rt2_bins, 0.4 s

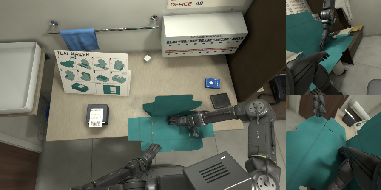R 411 -61 807, -3 -10 -99, 32 94 -11, 81, tips 13 -32 89, 17 110 90, 2 111 90, -11 111 87, -26 105 70. L 231 113 828, -7 -31 -95, -82 56 -12, 81, tips 13 31 89, 18 -110 90, 3 -111 91, -11 -110 88, -26 -106 69. Base. Camera 110 182 2052, 39 -2 -92, -7 -100 -1

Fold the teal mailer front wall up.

0 128 128 128 128 128 128 0 128 128 128 128 128 128 129 128 128 128 128 128 128 128 128 98 84 99 107 131 170 0 128 128 128 128 128 128 128 128 128 128 128 128 128 128 128 128 128 128
